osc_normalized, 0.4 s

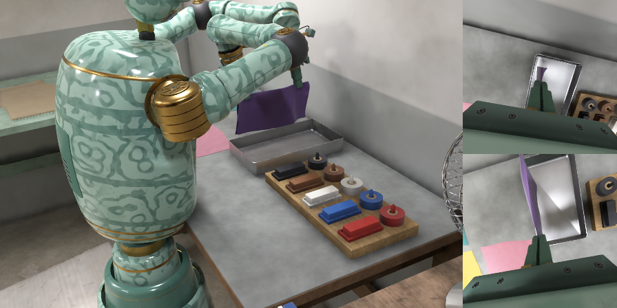R 401 132 189, 26 -1 -97, -1 -100 1, 2. L 582 130 187, 18 -1 -98, -1 -100 1, 2. Base. Camera -167 -1111 689, 34 83 -45, 91 -41 -8

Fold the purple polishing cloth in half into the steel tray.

[0.000, 0.000, 0.000, 0.000, 0.000, 0.000, 0.97, 0.000, 0.000, 0.000, 0.000, 0.000, 0.000, 0.96, 0.000, 0.003, 0.000]
